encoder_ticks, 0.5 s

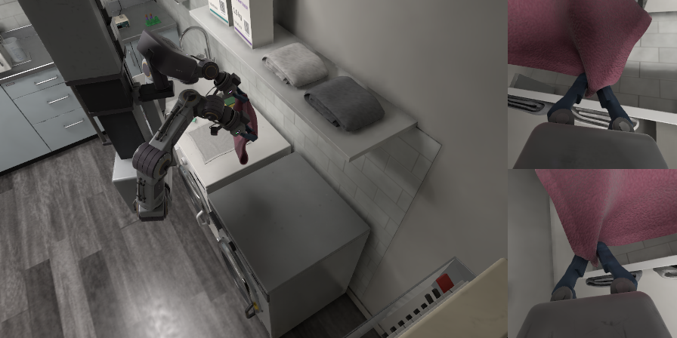R joints 167 10 55 81 70 -42 -23, 416 -113 1465, 62 0 -79, 0 100 0, 7. L joints 167 7 56 79 69 -43 -22, 417 96 1465, 62 -1 -79, 1 100 0, 7. Torso joints 637. Base. Camera 339 -914 2241, 6 64 -76, 98 -16 -7
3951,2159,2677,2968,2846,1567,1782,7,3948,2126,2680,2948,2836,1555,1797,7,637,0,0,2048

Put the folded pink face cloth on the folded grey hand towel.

3954,2154,2672,2959,2848,1560,1774,4,3951,2120,2672,2939,2833,1546,1792,6,688,0,0,2048
